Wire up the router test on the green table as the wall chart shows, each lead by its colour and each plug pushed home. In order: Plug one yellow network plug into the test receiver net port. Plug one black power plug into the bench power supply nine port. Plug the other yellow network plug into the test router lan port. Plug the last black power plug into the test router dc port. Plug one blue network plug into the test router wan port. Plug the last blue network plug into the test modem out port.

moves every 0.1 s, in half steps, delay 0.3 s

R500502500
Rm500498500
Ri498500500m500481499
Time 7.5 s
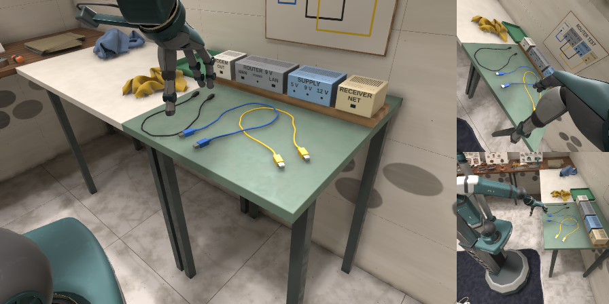C534 R477551375499600500541500591096t515488623i521606624m504606625e435472271

Ri496500500m500456485
Ri495500500m501446462
Rm502460457
Ri498500500m502484470
Rm501496488
Rm500499494
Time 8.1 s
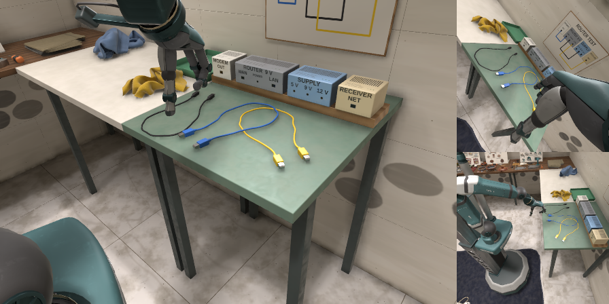C534 R477551375499600500541500591076t515488623i517605624m505552598e435472271

Rm500500495
B500500499
B500500495
B500500489
B500500483
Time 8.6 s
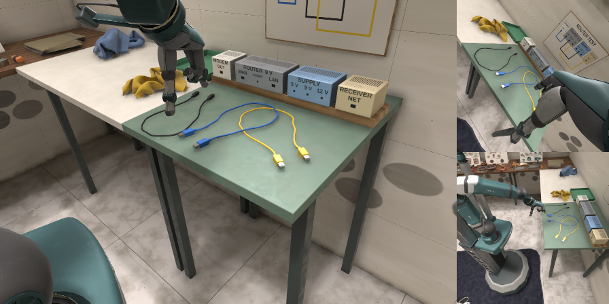C534 R477551375499600500541500591072t515488623i516605624m506544575e435472271

B500500477
B500500472
B500500467
R502502499 B500500462
B500500457
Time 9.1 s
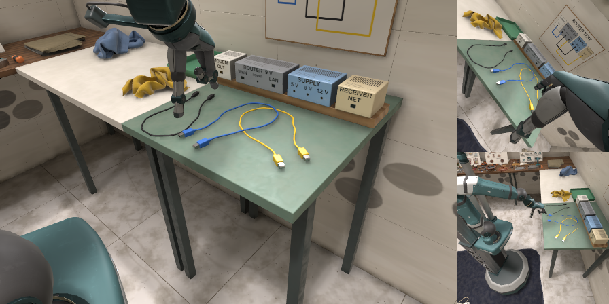C534 R482551373499600500546500589072t515488623i516606624m506544574e435472270

B500500452
B500500447
B500500443
B500500438
B500500435
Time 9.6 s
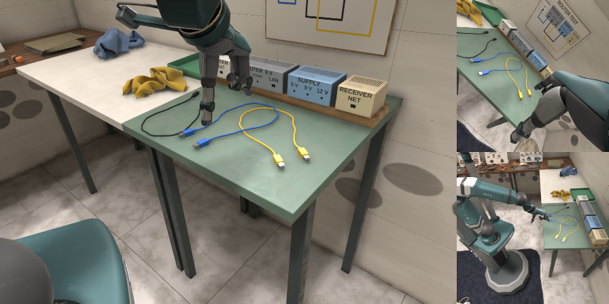C534 R496551363500600500559500581072t515488623i516606624m506544574e433472270

B500500431
B500500427
B500500424
B500500422
R500502498 B500500419
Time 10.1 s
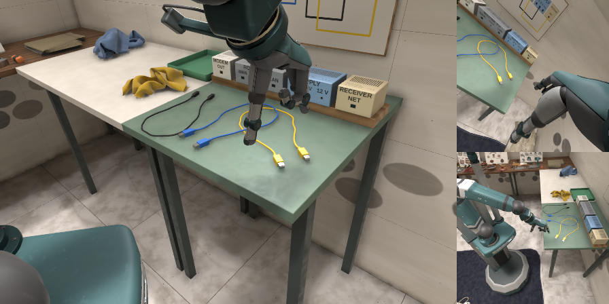C534 R514551345500600500576500565072t515488623i516606624m506544574e431472269

B500500416
B500500414
B500500412
B500500412
B500500411
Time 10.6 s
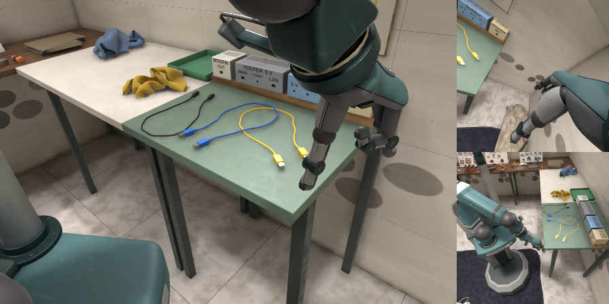C534 R530551317500600500592500540072t515488623i516606624m506544574e429472268

B500500411
B500500410
B500500410
B500500411
B500500412
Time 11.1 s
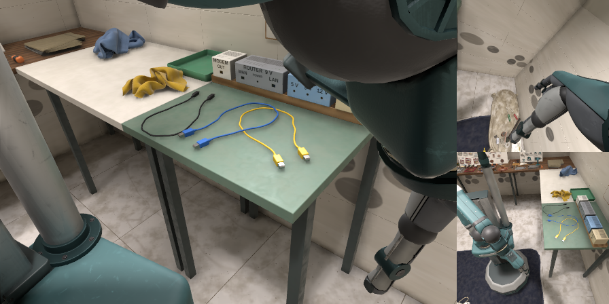C534 R537551283500600500600500508072t515488623i516606624m506544574e426472269

B500500414
B500500415
B500500416
B500500419
B500500422
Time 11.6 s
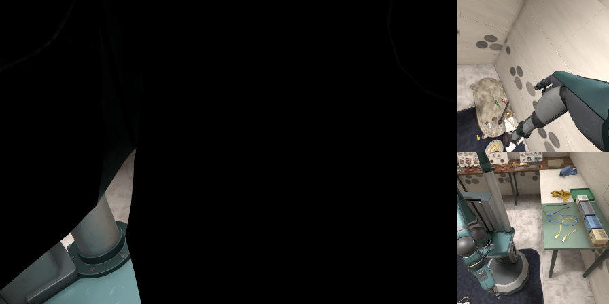C534 R533551248500600500597500476072t515488623i516606624m506544574e423472270

B500500424
B500500427
B500500431
R500502500 B500500436
B500500439
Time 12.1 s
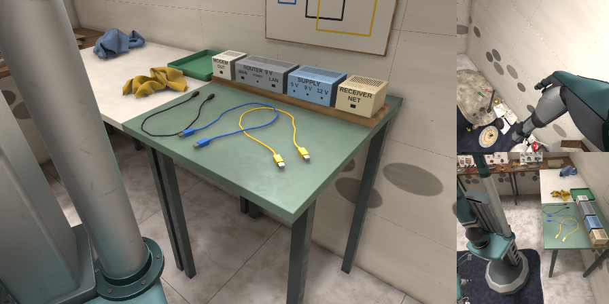C534 R520551220500600500586500449072t515488623i516606624m506544574e421472273

B500500443
B500500447
B500500453
R500502500 B500500458
B500500463
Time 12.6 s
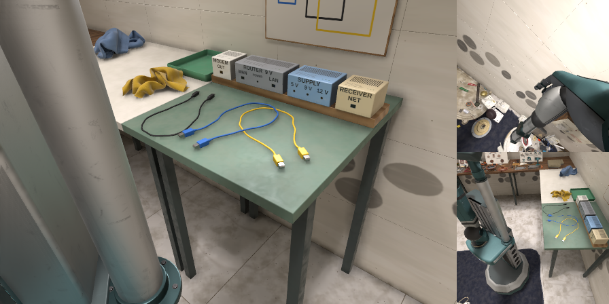C534 R505551201500600500573500431072t515488623i516606624m506544574e420472275

B500500467
B500500472
R500502500 B500500479
B500500485
B500500490
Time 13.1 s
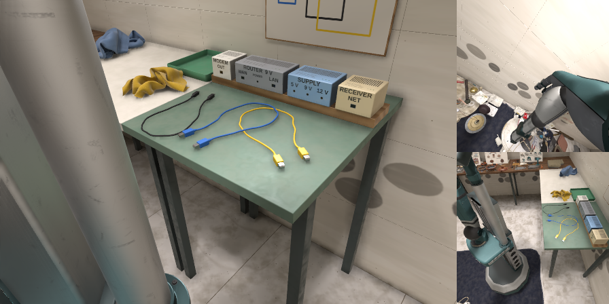C534 R493551191500600500562500422072t515488623i516606624m506544574e419472276

R500502500
B496500502
B489500512
B479500523
R501502504 B470499533
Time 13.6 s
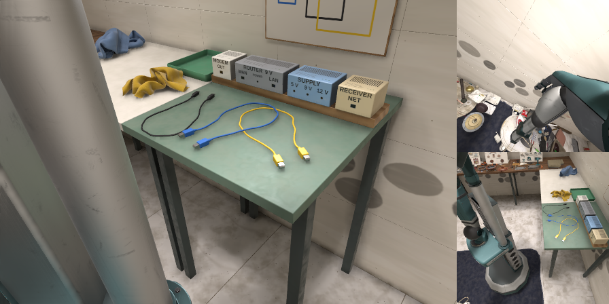C534 R490551188500600500559500419072t515488623i515606624m506544574e419472276

B460498543
B453498550
B446497556
R500500502 B440497564
B434496569
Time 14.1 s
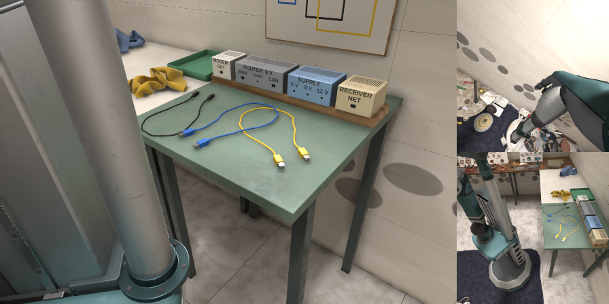C534 R499551210500600501568500426072t515488623i515606624m506544574e419471288

B430495573
B429495575
B429495574
B429495574
B431495573
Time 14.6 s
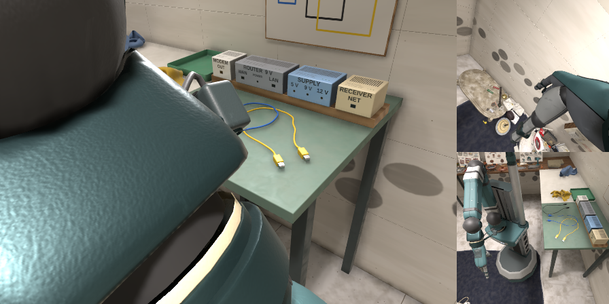C534 R508551257500600501582500443072t515488623i515606624m506544574e412472317

B434495569
B439496562
B445497556
B452497549
B459498543
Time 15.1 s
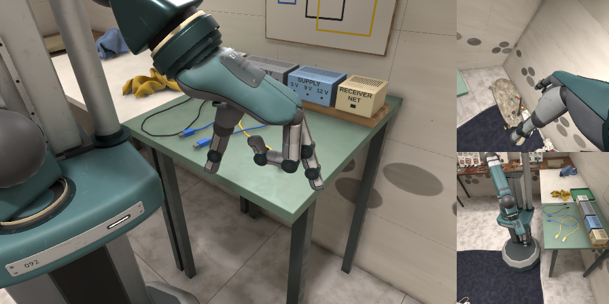C534 R503550321500600500595500469072t515488623i515606624m506544574e397471347

B469498532
R503504486 B478499522
R503504488 B488499512
R501504488
hold
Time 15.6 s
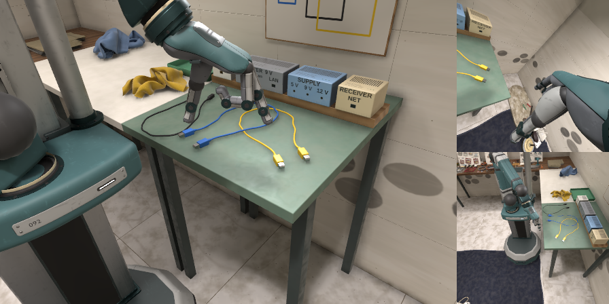C534 R493551354500600500599500485072t515488623i515606624m506544574e384471364

hold
hold
hold
hold
R500502490
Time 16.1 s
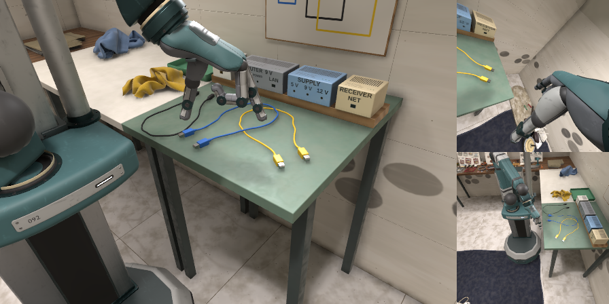C534 R492551355500600500599500485072t515488623i515606624m506544574e382471366

hold
hold
hold
R500500490 B500500500
R500488490e485488503
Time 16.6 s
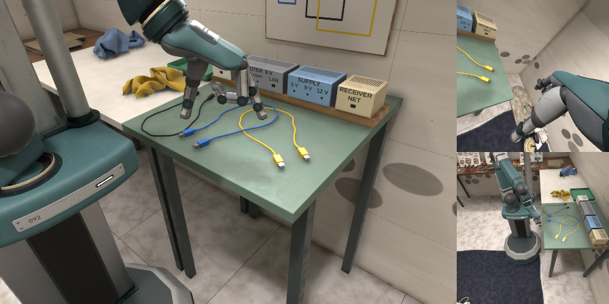C534 R492551356500600500599500486072t515488623i515606624m506544574e382471366

R500472490e485472503
R500458490e483460502
R500450490e481460502
R500450490e481460502
R502456490e483460502
R502460490e485460503
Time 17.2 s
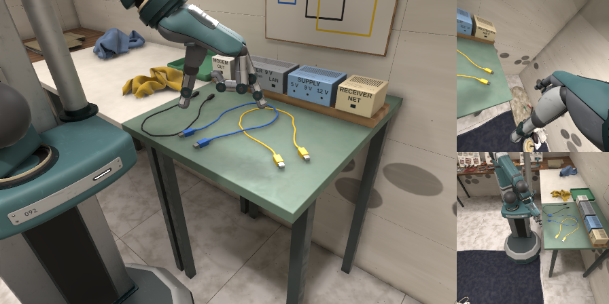C534 R492545356500600500599500486072t515488623i515606624m506544574e382466366

R500462490e485460503
R501464488e485460503
R501470488e487460501
R500484490e487472501
hold
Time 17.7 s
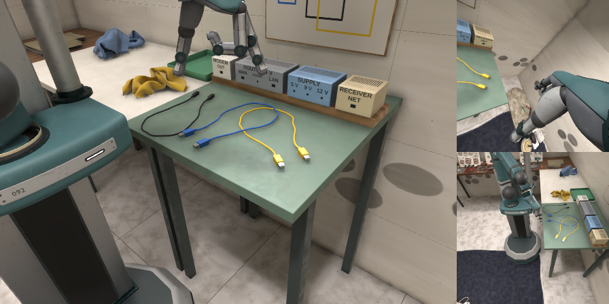C534 R492533356500600500599500486072t515488623i515606624m506544574e381455366

hold
hold
hold
R510510494511510507500t500502501i500498501
R519518498520524511500t500512501i500489501
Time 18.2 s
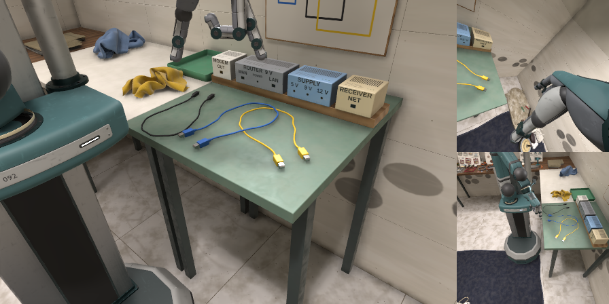C534 R492528356500600500599500486072t515488623i515606624m506544574e382448366

R530528505529536517500i500488501
R532532512534544523500t500512501i500487500
R533536516533550525500t500507499i500488500
R533536516531554526500t500506499i500487500
R533536518529556526500t500509499i500487500
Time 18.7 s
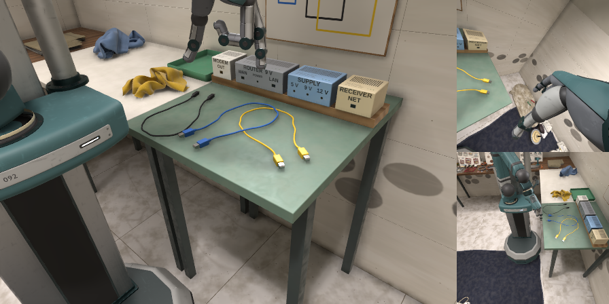C534 R495531358494599513595510471058t515496625i516595625m506544574e389447365

R535536519524556527500t500511500i500488500
R534538521522556528500t500511500i500489500
R534538521518558527500t500511500i500495500
R531538524514558528500t500509500i500496500
R531536524509558529500t500499500i500499500
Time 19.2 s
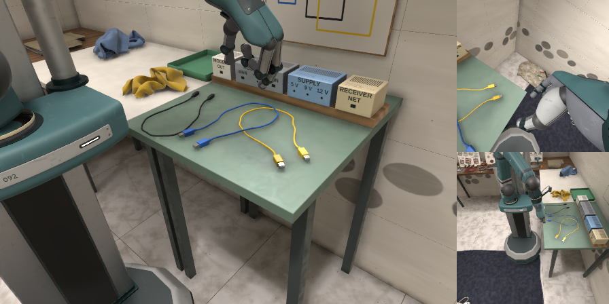C534 R503540366486589544566541437034t515511624i516575625m506544574e409448363

R533536526506560528500t501507498i501488497m500500499
R534538529501560529500t500504500i499499500m500500501
R533538533497560530500m500500501
R535536533493560529500t500504500i500498500m500500501
R535536535487558528500t501517496i502484495m500500497
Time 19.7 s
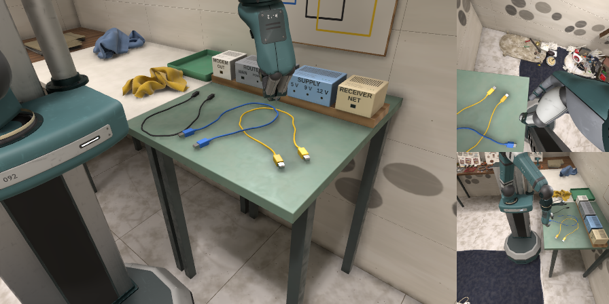C534 R512549374493580559514559421019t515521624i516566625m506544574e429453364

R535536535483558527500t500501500i500502500m500499500
R534536537479556528500t499496501i499508502m500500501
R534538537475556527500t499492502
R535544535472554524500
R537554536468552523500
